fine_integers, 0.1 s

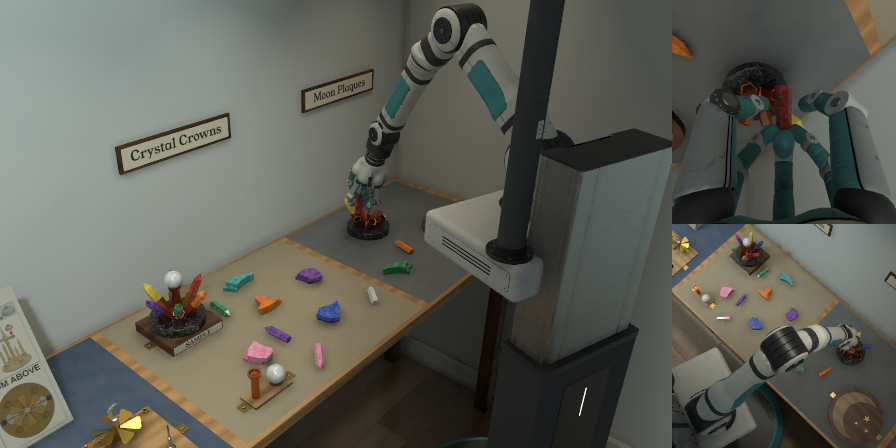R 681 43 937, 38 3 -92, 92 3 39, 33, tips 0 -41 147, 38 -12 147, 9 9 145, 12 -17 103, -12 -6 145. Camera -797 1010 1776, 76 -45 -47, -51 -86 1
68058,4340,93663,19728,20571,4312,3329,0,-4068,14654,3847,-1237,14667,911,908,14495,1175,-1667,10319,-1179,-586,14490

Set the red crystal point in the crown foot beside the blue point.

68780,853,94552,18876,19299,5439,1872,0,-4056,14714,3886,-1257,14694,48,50,13853,1200,-1685,10379,-90,12,13776
